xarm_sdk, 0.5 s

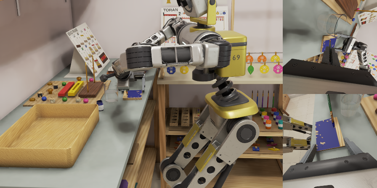R 300 -300 17, 13 73 -67, 98 -18 0, 89. L 352 -146 89, -13 -77 -62, -11 -61 78, 5. Base. Camera 506 1539 591, -13 -94 -31, -99 14 -4
right.set_servo_cartesian([300.4, -300.3, 17.3, 179.9, -47.8, 80.0])
right.set_gripper_position(686)
left.set_servo_cartesian([352.2, -145.9, 89.1, 128.6, -0.2, -9.9])
left.set_gripper_position(41)
base.move(0.0, 0.0, 0.0)

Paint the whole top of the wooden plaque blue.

right.set_servo_cartesian([300.5, -301.3, 17.3, 179.8, -47.8, 79.9])
right.set_gripper_position(609)
left.set_servo_cartesian([357.4, -120.5, 86.9, 130.1, -0.2, -10.0])
left.set_gripper_position(0)
base.move(-0.2, 0.0, 0.0)
